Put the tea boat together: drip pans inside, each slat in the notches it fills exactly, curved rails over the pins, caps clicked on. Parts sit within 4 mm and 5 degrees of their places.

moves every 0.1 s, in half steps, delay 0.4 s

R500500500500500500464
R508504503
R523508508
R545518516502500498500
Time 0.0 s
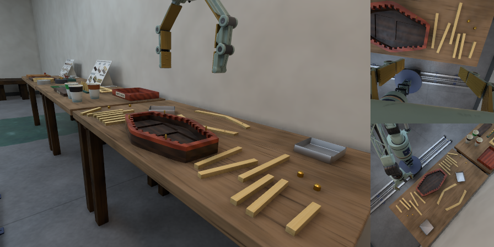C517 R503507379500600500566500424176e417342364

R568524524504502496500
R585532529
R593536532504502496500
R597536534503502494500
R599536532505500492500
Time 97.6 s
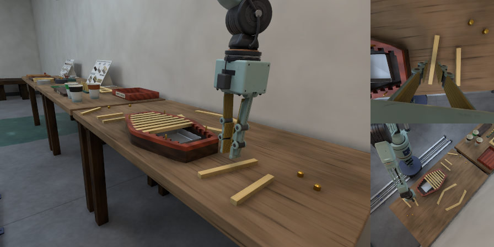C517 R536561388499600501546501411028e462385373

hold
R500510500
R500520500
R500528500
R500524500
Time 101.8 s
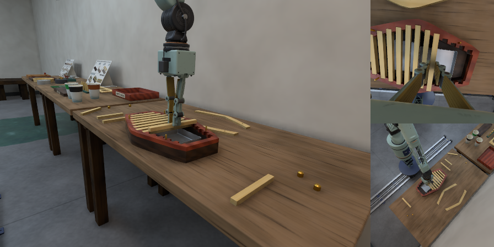C517 R493554439500600500560500420016e437370407

R500514500
R500520500
R500518500
R500514500
R500510500
R500506500
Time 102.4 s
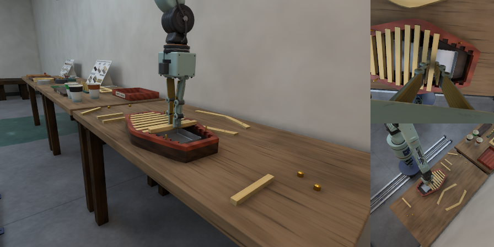C517 R493556439499600500560500420016e438371408

hold
hold
R500500500500500500514
R500500500500500500503
hold
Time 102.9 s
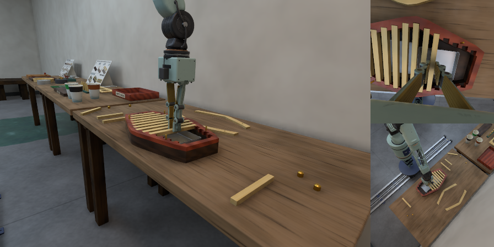C517 R493559439500600500560500420016e440374409

hold
hold
hold
hold
hold
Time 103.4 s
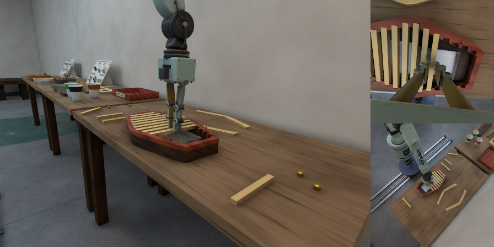C517 R493559439500600500560500420020e440374409

R496488504
R489474511
R467470533
R441478559500498500508
R426486574
R422490577498498500500
R422494579500498500500
R420496579500496502500
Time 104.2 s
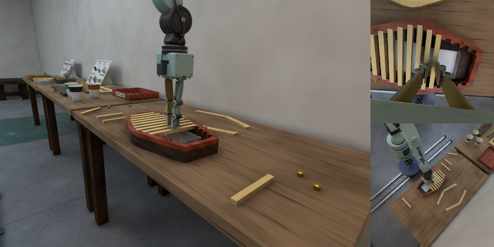C517 R490555442500600501560501420020e436370410

R418498579
R420500579
R420500579502498502500
R420502579
R420504579502498504500
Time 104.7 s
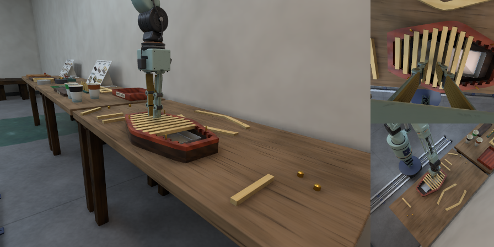C517 R469552463501600499562499422028e421367424

R422506577502496504500
R420508577
R422512577
R430518572504498502500
R439524561
